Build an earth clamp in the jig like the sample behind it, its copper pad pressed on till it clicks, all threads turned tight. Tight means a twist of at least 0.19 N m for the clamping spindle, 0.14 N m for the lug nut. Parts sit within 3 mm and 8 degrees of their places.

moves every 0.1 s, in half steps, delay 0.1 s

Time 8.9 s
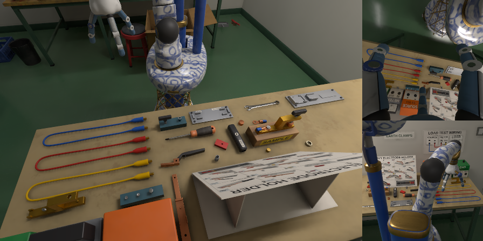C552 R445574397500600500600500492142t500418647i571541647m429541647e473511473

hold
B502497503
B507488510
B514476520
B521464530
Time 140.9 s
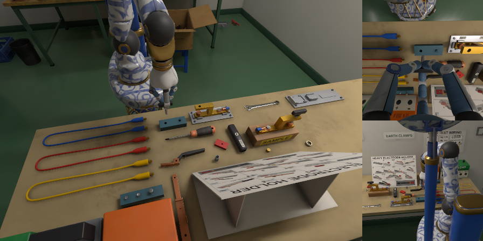C552 R489609358500600500594500466010t500489645i508502645m483509647e452510421

R581484526493592502500
R578492527495600503500e562508521
R580494525496602502500e579514530
R580496525496598502500i494502497e586520533
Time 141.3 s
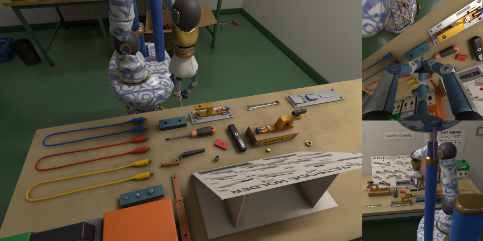C552 R504604363497600497558499419009t500489645i507502645m483509647e459511423

R575502524496580502500t500502499
R567508522499558502500t500503499i494499497
R541518512500530500500i494498497
R515524504500510500500
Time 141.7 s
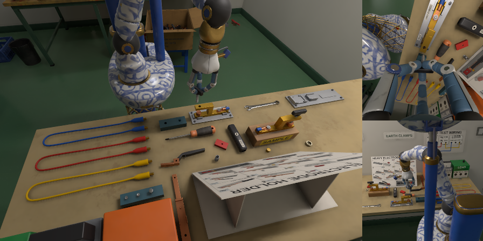C552 R521604368493600498503498400010t500489645i508503645m483509647e477516430

R500516500
R500506500
Ri494500498
hold
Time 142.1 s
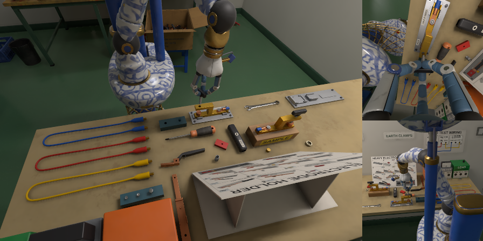C552 R523608369492600498499498400009t500489645i508502645m483509647e480517430

hold
R502506501
R503512502503500500500
R502514501
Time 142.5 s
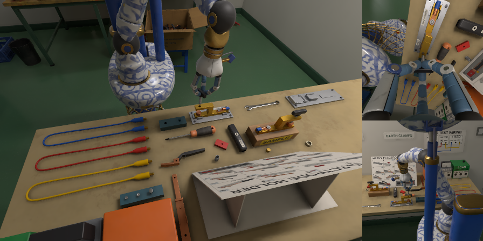C552 R523609369493600498499498400009t500489645i508502645m483509647e480517430

R498512499
R498510499
R498506499
R498504499
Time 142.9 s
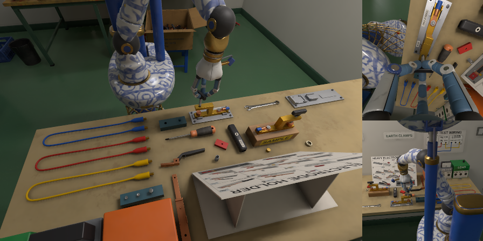C552 R523611369493600500499499400009t500489645i508502645m483509647e482518429

R500504500i493500497
R502504501
Rm509494496
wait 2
R500504500500520500500m509495496
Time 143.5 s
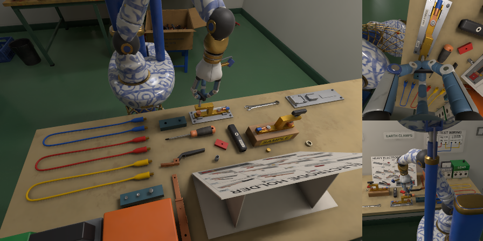C552 R523612369493600499499499400009t500489645i507502645m483509647e482518429

R500502497500544500500
R499502494500572500500i494501498e527516511
R501502493500596500500m508493496
R499502494498608499500i493503498
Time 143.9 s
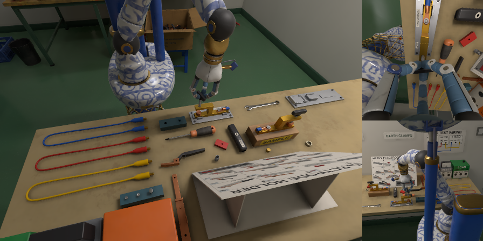C552 R523612368493600502470499405009t500489645i508500645m484510646e485520430

R498502493498612499500i494500497m508494496
R495502493501614498500e532522515
R494502495501612498500e532524518
R493502497500612500500
